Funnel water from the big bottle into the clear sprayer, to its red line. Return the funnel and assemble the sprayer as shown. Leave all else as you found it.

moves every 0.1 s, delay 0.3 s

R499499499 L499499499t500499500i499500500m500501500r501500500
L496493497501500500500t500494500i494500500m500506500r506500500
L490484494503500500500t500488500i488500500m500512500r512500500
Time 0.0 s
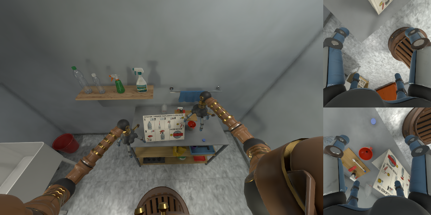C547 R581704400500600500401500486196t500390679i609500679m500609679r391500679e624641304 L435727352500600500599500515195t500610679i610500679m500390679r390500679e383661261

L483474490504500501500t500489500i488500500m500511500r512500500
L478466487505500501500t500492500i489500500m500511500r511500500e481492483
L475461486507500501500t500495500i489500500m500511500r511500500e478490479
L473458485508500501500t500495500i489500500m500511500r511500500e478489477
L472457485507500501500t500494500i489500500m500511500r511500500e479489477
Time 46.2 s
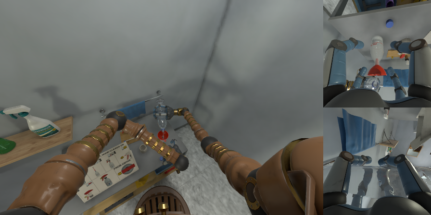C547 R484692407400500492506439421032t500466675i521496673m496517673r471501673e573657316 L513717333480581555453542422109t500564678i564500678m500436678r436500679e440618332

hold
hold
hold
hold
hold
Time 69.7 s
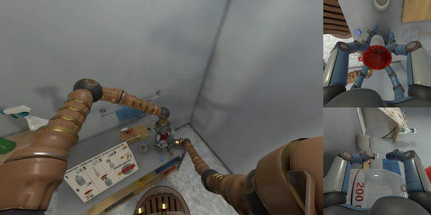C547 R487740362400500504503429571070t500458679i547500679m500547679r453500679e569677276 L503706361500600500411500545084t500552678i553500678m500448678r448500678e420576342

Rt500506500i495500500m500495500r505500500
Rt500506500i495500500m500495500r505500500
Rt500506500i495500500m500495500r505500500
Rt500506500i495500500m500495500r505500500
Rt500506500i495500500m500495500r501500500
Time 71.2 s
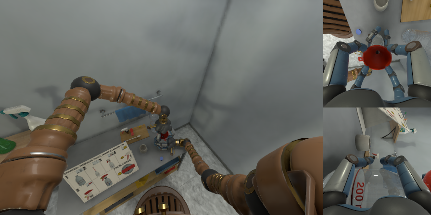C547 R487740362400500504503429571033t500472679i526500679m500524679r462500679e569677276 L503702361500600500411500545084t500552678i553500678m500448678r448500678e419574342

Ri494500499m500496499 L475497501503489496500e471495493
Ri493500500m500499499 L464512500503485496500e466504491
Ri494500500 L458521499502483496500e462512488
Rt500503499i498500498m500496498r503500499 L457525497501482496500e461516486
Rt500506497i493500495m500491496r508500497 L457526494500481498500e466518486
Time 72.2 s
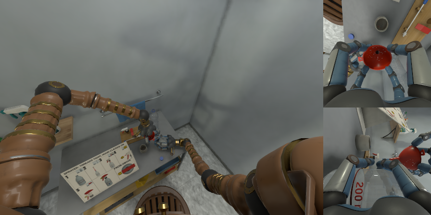C547 R488740362400501504503429571017t500476677i511499677m499512677r468500677e569677276 L475707360506600505400506502084t500552678i553500678m500448678r448500678e391574333

L485518494498492503500e489529489
L490513495499495502500e493521492
L495506498
L499501499
hold
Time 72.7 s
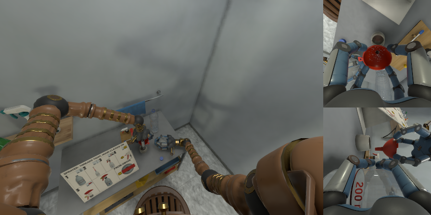C547 R487740362400501504503429571012t500479676i509498675m498510676r473501675e569677275 L461721356501600500403501476084t500552678i553500678m500448678r448500678e383587327

hold
hold
hold
L501500499
hold
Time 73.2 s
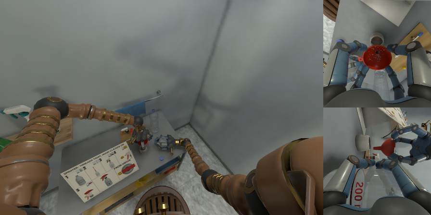C547 R487740362400501504503429571012t500479676i509498675m498510676r473501675e569677275 L459722356500600500404500474084t500552678i553500678m500448678r448500678e382589326

hold
hold
L499501496
L497504492
L494505488
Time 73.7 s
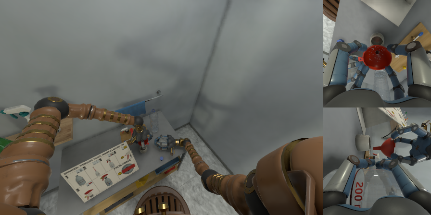C547 R488740362400501504503429571012t500479676i509498675m498510676r473501675e569677275 L460723356500600500404500474084t500552678i553500678m500448678r448500678e382589326

L493506488
L495511491
L498516496
L500518498e500521494
L501518499e498527490
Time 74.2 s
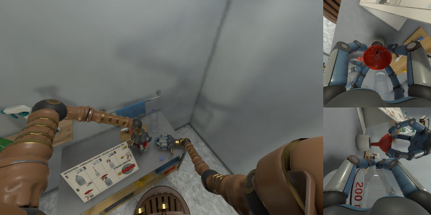C547 R488740362400501504503429571012t500479676i509498675m498510676r473501675e569677276 L457726351500600500404500474084t500552678i553500678m500448678r448500678e380590325

L501515499e499522492
L500512499e502513497
L500509499
L500506499i490499498m499510498r509499498
L500503499
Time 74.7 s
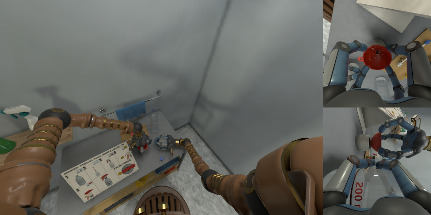C547 R488740362400501504503429571012t500479676i509498675m498510676r473501675e569677276 L457735351500600500404500474084t500552678i553500678m500448678r448500678e380601321

Lt500496499i492499498m499507498r507500498
Lt500499500i497500500m500503500r502500500
Lt500501500i501500500m501500500r499500500
Lt500501500i502500500m500499500r499500500
Lt500502500i502500500m500498500r499500500
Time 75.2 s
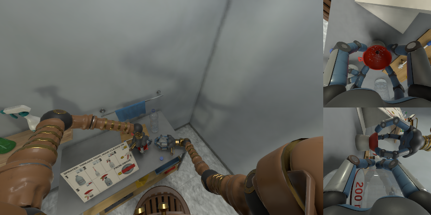C547 R488739362400501504503429571012t500479676i509498675m498510676r473501675e569677275 L457738351500600500404500474085t500552678i552500678m500448678r448500678e380603321

Lt500502500i502500500m500498500r498500500
Lt500506500i505500500m500494500r493500500
Lt500509500i509500500m500490500r490500500
Lr491500500
Lt500505500
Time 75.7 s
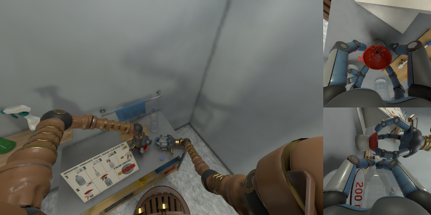C547 R488739362400501504503429571012t500479676i509498675m498510676r473501675e569677275 L457738351500600500404500474091t500555678i556500679m500445679r445500679e380603321

hold
Lt500501501
Li501500500
hold
hold
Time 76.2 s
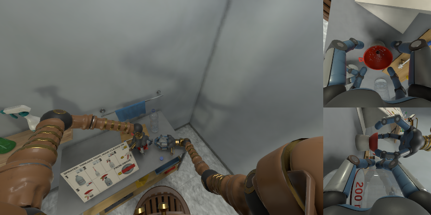C547 R488739362400501504503429571012t500479676i509498675m498510676r473501675e569677275 L457737351500600500404500474109t500564678i564500679m500436679r436500679e380603321

hold
hold
hold
hold
L500490499
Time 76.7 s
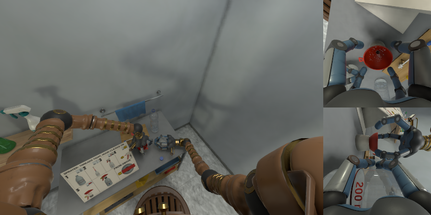C547 R488739362400501504503429571012t500479676i509498675m498510676r473501675e569677275 L457738351500600500404500474109t500565679i564500679m500436679r436500679e380603321

L500481499t500497500i497500500m500503500r503500500
L500478500499500501500t500491500i492500500m500508500r508500500
L501478502498502502500t500487500i488500500m500512500r512500500
L501480511496504505500t500487500i488500500m500512500r512500500e518482517
L501484520494507509500t500487500i488500500m500512500r512500500
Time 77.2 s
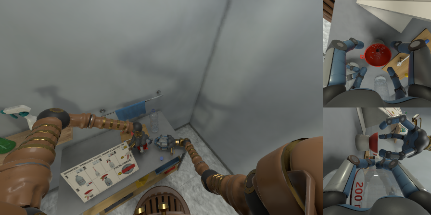C547 R488739362400501504503429571012t500479676i509498675m498510676r473501675e569677275 L457733351500600500404500474108t500564679i564500679m500436679r436500679e379601321

L496490528492510511500t500487500i488500500m500512500r512500500
L489496532491511510500t500487500i488500500m500512500r512500500
L479501531492512507500t500487500i488500500m500512500r512500500
L470506527494513503500t500494500i488500500m500512500r512500500e509504503
L464511520498513499500t500494500i489500500m500511500r511500500e494504496
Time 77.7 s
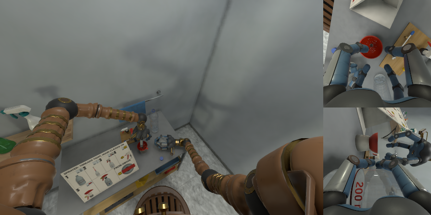C547 R487740362400501504503429571012t500479676i509498675m498510676r473501675e569677276 L455724361486598490402484487067t500541679i545500679m500455679r455500679e388592329

L461514514501513495500i495500500m500506500r505500500e480504489
L460517508503513492500t500498499m500502499r502500499e466515478
L462519503505513491500t500494497i494500497m500506497r506500497e459523469
L465520499506512491500t500499500i498500500m500501500r502500500
L469520497506510491500
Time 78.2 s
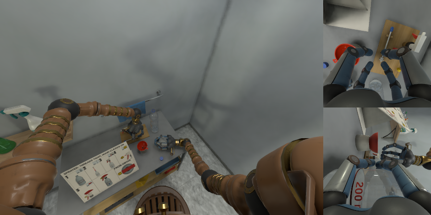C547 R487740362400501505503429571012t500479676i509498675m498510676r473501675e569677275 L439729372482598487402484510041t500530679i531500679m500469679r469500679e389594329

L475518495505509492500
L480516495504508495500
L485512496503505497500
L490508497501503498500e494511489
L495504498501502499500e497509493
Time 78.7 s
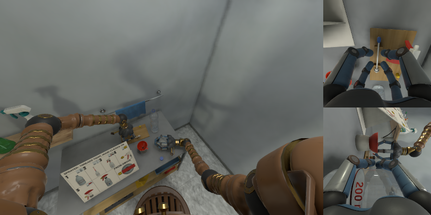C547 R488740362400501504503429571012t500479676i509498675m498510676r473501675e569677275 L420741373498600498405499532038t500529679i529500679m500471679r471500679e371603314

hold
hold
hold
hold
L502505499500500501500
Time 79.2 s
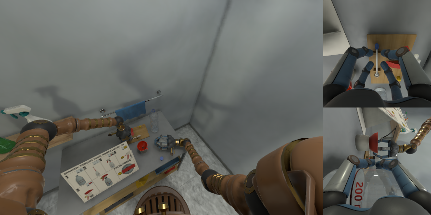C547 R488740362400501504503429571012t500479676i509498675m498510676r473501675e569677276 L416745372501600500407501537038t500529679i529500679m500471679r471500679e367607308

L503512499
L503516499
L502517499
L501514499
L501510499e506514497
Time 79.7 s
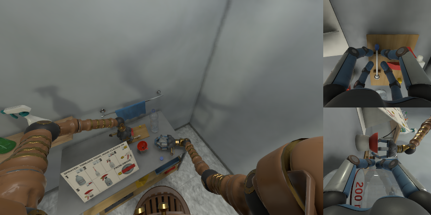C547 R488740362400501504503429571012t500479676i509498675m498510676r473501675e569677276 L417748372500600500407500537038t500529679i529500679m500471679r471500679e369609309

L501505499e504511497
hold
hold
Lt500497500i497500500m500503500r503500500
Lt500491500i491500500m500509500r508500500
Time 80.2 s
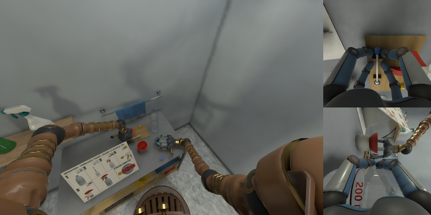C547 R488740362400501504503429571012t500479676i509498675m498510676r473501675e569677276 L417754372500600500407500537038t500528679i529500679m500471679r471500679e372615308

Lt500488500i488500500m500512500r512500500
Lt500489500i488500500m500513500r512500500
Lt500495497i493500496m500507496r507500496
Lt500493493i489500491m500511491r511500491
Lt500490491i485499488m501515488r514501488
